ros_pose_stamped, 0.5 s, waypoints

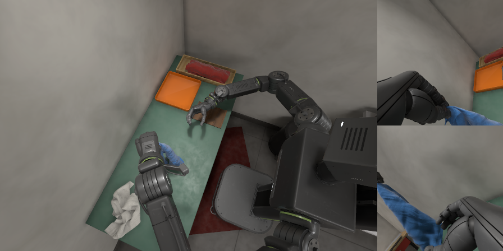R 484 -120 1000, -21 98 -3, 98 21 0, 37, tips 13 14 105, 17 64 105, 3 64 105, -10 65 102, -23 66 92. L 558 82 1204, 22 -23 -95, -57 76 -32, 0, tips 14 -33 106, 17 -43 106, 7 -41 106, -11 -38 102, -23 -40 92. Base. Camera 383 213 1783, 15 -36 -92, -93 -36 -1
right_pose: {position: {x: 0.4836, y: -0.1205, z: 0.9999}, orientation: {x: -0.452, y: -0.559, z: -0.437, w: 0.540}}
right_gripper: {position: 0.0371}
right_thumb: {thumb_x: 0.0131, thumb_y: 0.0140, thumb_z: 0.1047}
right_index: {index_x: 0.0172, index_y: 0.0637, index_z: 0.1054}
right_middle: {middle_x: 0.0032, middle_y: 0.0638, middle_z: 0.1054}
right_ring: {ring_x: -0.0103, ring_y: 0.0646, ring_z: 0.1024}
right_little: {little_x: -0.0229, little_y: 0.0660, little_z: 0.0917}
left_pose: {position: {x: 0.5584, y: 0.0816, z: 1.2042}, orientation: {x: -0.317, y: 0.934, z: -0.148, w: 0.070}}
left_gripper: {position: 0.0000}
left_thumb: {thumb_x: 0.0135, thumb_y: -0.0325, thumb_z: 0.1057}
left_index: {index_x: 0.0169, index_y: -0.0432, index_z: 0.1056}
left_middle: {middle_x: 0.0065, middle_y: -0.0409, middle_z: 0.1063}
left_ring: {ring_x: -0.0105, ring_y: -0.0377, ring_z: 0.1024}
left_little: {little_x: -0.0228, little_y: -0.0397, little_z: 0.0917}
base: {forward: 0.0000, left: 0.0000, turn_left: 0.000}

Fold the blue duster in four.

right_thumb: {thumb_x: 0.0129, thumb_y: 0.0136, thumb_z: 0.1043}
right_index: {index_x: 0.0171, index_y: 0.0646, index_z: 0.1055}
right_middle: {middle_x: 0.0031, middle_y: 0.0638, middle_z: 0.1054}
right_ring: {ring_x: -0.0103, ring_y: 0.0648, ring_z: 0.1024}
right_little: {little_x: -0.0232, little_y: 0.0655, little_z: 0.0922}
left_pose: {position: {x: 0.5465, y: 0.0841, z: 1.1987}, orientation: {x: -0.154, y: 0.979, z: -0.107, w: 0.077}}
left_gripper: {position: 0.0003}
left_thumb: {thumb_x: 0.0153, thumb_y: -0.0590, thumb_z: 0.0940}
left_index: {index_x: 0.0164, index_y: -0.0302, index_z: 0.0998}
left_middle: {middle_x: 0.0040, middle_y: -0.0326, middle_z: 0.1012}
left_ring: {ring_x: -0.0105, ring_y: -0.0376, ring_z: 0.1024}
left_little: {little_x: -0.0227, little_y: -0.0397, little_z: 0.0917}
base: {forward: 0.0001, left: -0.0001, turn_left: 0.000}
